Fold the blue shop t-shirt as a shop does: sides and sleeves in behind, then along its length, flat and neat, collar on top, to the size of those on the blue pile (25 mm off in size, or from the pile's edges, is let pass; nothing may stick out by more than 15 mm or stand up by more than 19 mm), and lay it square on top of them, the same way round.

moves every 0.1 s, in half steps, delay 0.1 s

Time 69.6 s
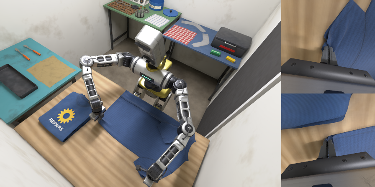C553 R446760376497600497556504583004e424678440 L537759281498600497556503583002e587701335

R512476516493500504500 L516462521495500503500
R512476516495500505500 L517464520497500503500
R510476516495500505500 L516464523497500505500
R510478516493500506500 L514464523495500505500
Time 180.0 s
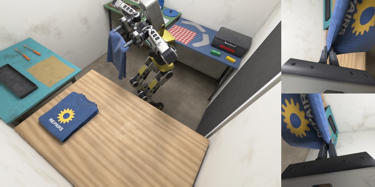C553 R458670526418542462462409483008e462649608 L479670479417542463539591517008e543647431

B531498431
B528498436
B525499443
B522499451
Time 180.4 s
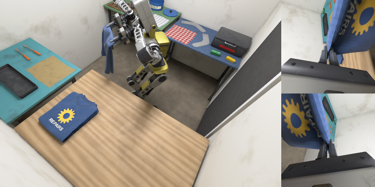C553 R444670542412542480459409491008e465649621 L455670492411542481541591509008e509647431

L501498498 B518500461
B513500471
B509500481
B504500491
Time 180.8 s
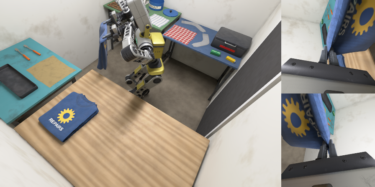C553 R438670551410542489458409495008e467649626 L444670500410542490542591504008e495647433

R500498498 L501500498 B503500502
R501498498 B506500514
B511500525
R498502499 L498502500500498500500e505492503 B517500535
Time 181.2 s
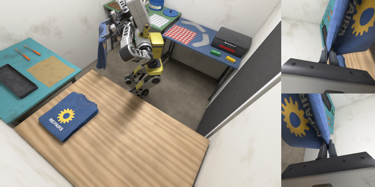C553 R436670550410542489458409495008e464649625 L442670499410542490542591504008e494647432

L500500500e505492503 B522501545
L500500498 B526501554
B529502561
R500500498 B532502567
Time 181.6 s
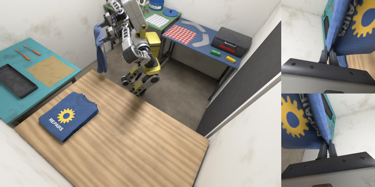C553 R425670533413542475459409489008e438649609 L439670483413542475540591511008e502646425

B534502573
B536502577
B537503578
B537503578
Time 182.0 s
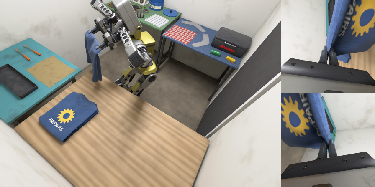C553 R415670509419542459462409481008e416649589 L438670463419542459538591519008e510646419

B536503577
B535502574
B533502569
B530502564
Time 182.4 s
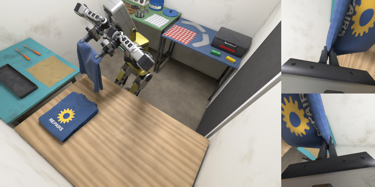C553 R409670478431542441468409473008e391649556 L443670439431542441532591527008e523646412

B526502556
B522501548
B517501538
B513500528
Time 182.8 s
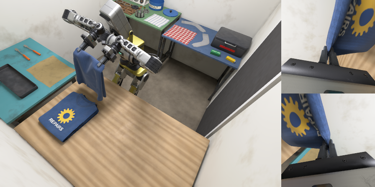C553 R410670453443542429473409467008e377649524 L450670420443542429527591533008e535646410

B508500517
R499500502 L499498502
hold
hold
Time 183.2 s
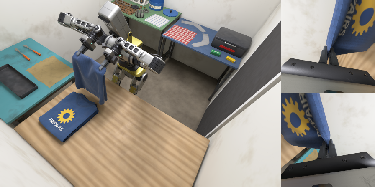C553 R411670447447542427475409466008e376649519 L453670416446542427525591534008e537646409

hold
R500500500
hold
hold
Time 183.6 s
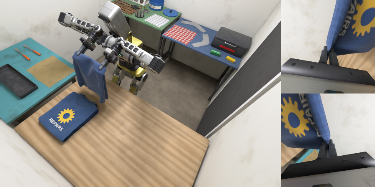C553 R411670447446542427475409466008e376649519 L452670417446542427525591534008e536646410

hold
hold
hold
hold
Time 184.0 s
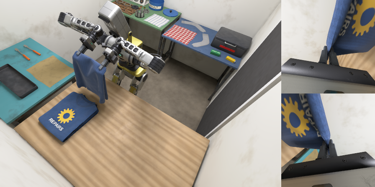C553 R411670448447542427475409466008e376649519 L452670417446542427525591534008e536646410

hold
hold
hold
hold
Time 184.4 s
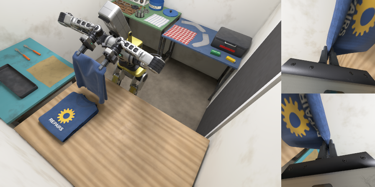C553 R411670448446542427475409466008e376649519 L452670417446542427525591534008e536646409

hold
hold
hold
hold
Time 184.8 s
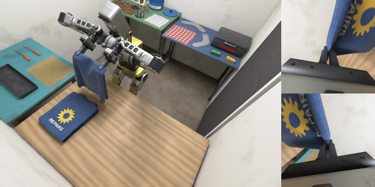C553 R411670448446542427475409466008e376649519 L452670417446542427525591534008e536646409

hold
hold
hold
hold
hold
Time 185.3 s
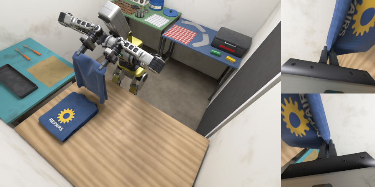C553 R411670448446542427475409466008e376649519 L452670417446542427525591534008e536646409

hold
hold
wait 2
R497506503 L497506505
R493510506502498500500 L494510508502498500500
